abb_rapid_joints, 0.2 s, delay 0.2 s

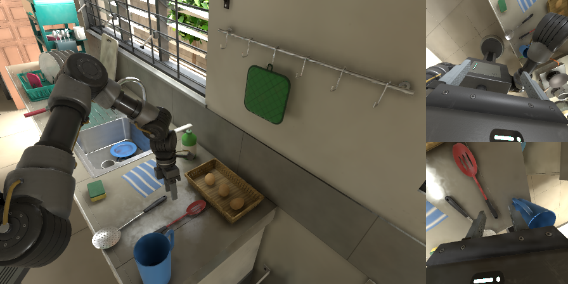R joints 115 -11 135 108 37 23 51, 452 -416 215, -19 -12 -97, -80 -55 23, 50. L joints 164 -6 -120 54 26 115 -96, 314 -39 805, 0 0 -100, 0 -100 0, 110. Torso joints 923. Camera -162 -578 916, 80 3 -60, 8 -100 5
T_ROB_R: MoveAbsJ [115.0,-10.6,135.1,108.5,37.3,22.7,50.7], vmax, fine, tool0;
T_ROB_R: g_MoveTo 50.4;
T_ROB_L: MoveAbsJ [164.3,-5.8,-119.6,54.3,26.1,115.1,-96.0], vmax, fine, tool0;
T_ROB_L: g_MoveTo 110.0;
Set_torso [922.5];

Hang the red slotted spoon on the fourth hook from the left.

T_ROB_R: MoveAbsJ [97.8,-6.5,130.7,101.4,54.8,9.6,45.8], vmax, fine, tool0;
T_ROB_L: MoveAbsJ [164.3,-5.8,-119.6,54.5,26.2,115.0,-96.0], vmax, fine, tool0;
